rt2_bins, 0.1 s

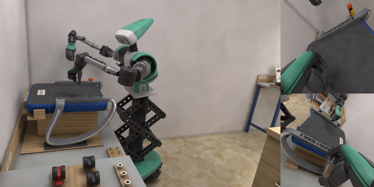R 470 -369 419, -1 0 -100, 16 99 0, 56, tips 15 12 124, 21 82 125, 4 82 125, -13 83 121, -28 84 110. L 480 97 332, 2 1 -100, -33 94 0, 13, tips 18 -27 107, 17 -67 108, 6 -43 74, -10 -40 66, -21 -39 60. Base. Camera 612 1533 739, -37 -88 -30, -93 35 10

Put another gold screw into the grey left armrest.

0 128 128 128 128 128 128 106 128 128 128 128 128 128 128 128 128 128 128 128 128 128 128 121 146 128 127 128 127 221 128 128 128 128 128 128 128 128 128 128 128 128 128 128 128 128 128 128
